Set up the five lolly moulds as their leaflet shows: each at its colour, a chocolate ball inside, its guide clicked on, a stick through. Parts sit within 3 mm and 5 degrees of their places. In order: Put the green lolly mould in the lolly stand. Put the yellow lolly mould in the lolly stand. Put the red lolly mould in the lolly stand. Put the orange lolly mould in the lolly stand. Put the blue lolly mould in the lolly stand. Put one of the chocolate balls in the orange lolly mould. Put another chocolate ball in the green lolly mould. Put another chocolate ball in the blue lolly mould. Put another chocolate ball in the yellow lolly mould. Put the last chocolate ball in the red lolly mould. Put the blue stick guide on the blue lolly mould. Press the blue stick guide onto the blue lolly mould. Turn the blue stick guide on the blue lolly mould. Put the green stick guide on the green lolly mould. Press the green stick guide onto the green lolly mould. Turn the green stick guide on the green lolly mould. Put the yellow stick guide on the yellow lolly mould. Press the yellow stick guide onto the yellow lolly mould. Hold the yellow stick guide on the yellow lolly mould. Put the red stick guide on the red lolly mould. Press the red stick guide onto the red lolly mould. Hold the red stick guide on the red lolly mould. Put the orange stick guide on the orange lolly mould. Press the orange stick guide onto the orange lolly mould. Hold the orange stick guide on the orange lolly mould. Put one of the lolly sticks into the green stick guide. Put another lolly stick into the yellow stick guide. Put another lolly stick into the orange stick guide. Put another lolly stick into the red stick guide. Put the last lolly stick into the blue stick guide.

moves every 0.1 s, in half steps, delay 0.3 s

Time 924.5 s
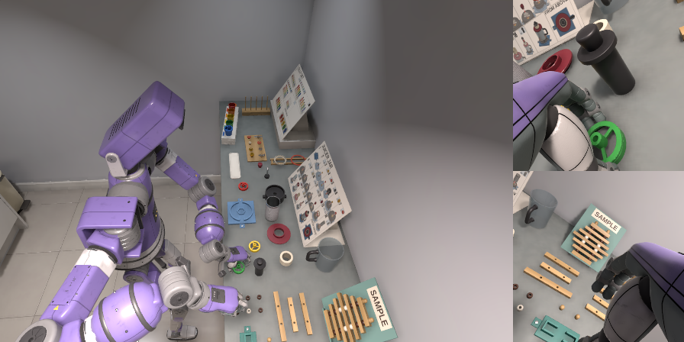C546 R489719326500600500599500510056t515511624i524582625m506582626r490540566e398684291 L496798396500600500414500449047t515484624i523422626m506422625r490460565e454747456

L500474500r500500497e522480505
L500476500i499507499r500500497
hold
Lt501484497m500507498r500499498
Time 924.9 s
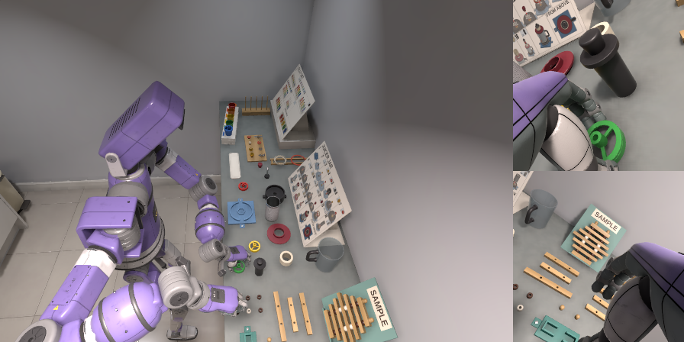C546 R489719326500600500599500510056t515511624i524582625m506582626r490540566e398684291 L496796396500600500414500449045t515483624i524423626m506423625r490460561e456745457

hold
hold
L502482520r499499499
L505468545
